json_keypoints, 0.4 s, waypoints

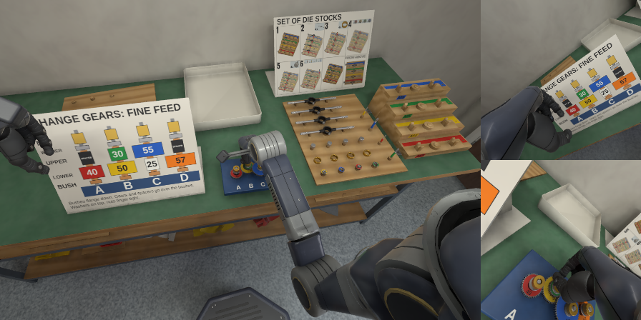R 526 -141 57, 0 1 -100, 100 0 0, 0, tips 26 53 116, 17 54 124, 7 45 63, -10 43 56, -22 42 51. L 425 260 346, 0 0 -100, -100 0 0, 14, tips 15 -27 124, 15 -67 126, 7 -44 74, -10 -40 66, -21 -39 59. Base. Head -14 54. Camera 107 -14 682, 56 -15 -82, -25 -97 0
{"right": {"points": [525.9, -142.0, 177.1, 515.7, -141.3, 57.1, 535.7, -141.3, 57.0], "thumb": [25.5, 53.3, 116.4], "index": [16.8, 54.5, 123.9], "middle": [6.7, 45.0, 62.7], "ring": [-10.4, 42.9, 55.9], "little": [-21.9, 42.0, 51.1]}, "left": {"points": [425.5, 259.7, 466.3, 408.2, 260.1, 346.4, 442.0, 260.1, 346.3], "thumb": [15.2, -26.7, 124.4], "index": [15.2, -67.4, 125.5], "middle": [6.5, -43.7, 73.8], "ring": [-9.8, -40.0, 66.0], "little": [-21.0, -38.5, 59.5]}, "base": [0.0, 0.0, 0.000], "head": [-0.249, 0.950]}

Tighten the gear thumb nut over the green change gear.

{"right": {"points": [522.7, -147.4, 178.4, 511.9, -145.0, 58.5, 531.5, -149.0, 58.3], "thumb": [19.1, 64.2, 111.2], "index": [21.4, 27.5, 109.9], "middle": [6.6, 44.3, 63.3], "ring": [-10.6, 42.8, 55.6], "little": [-21.5, 42.0, 51.2]}, "left": {"points": [422.9, 258.1, 467.5, 406.1, 258.7, 347.5, 439.6, 258.8, 347.4], "thumb": [15.1, -26.8, 124.4], "index": [15.1, -66.8, 125.5], "middle": [6.4, -43.0, 73.8], "ring": [-9.9, -40.4, 65.8], "little": [-21.4, -39.0, 58.7]}, "base": [-0.1, 0.0, 0.000]}
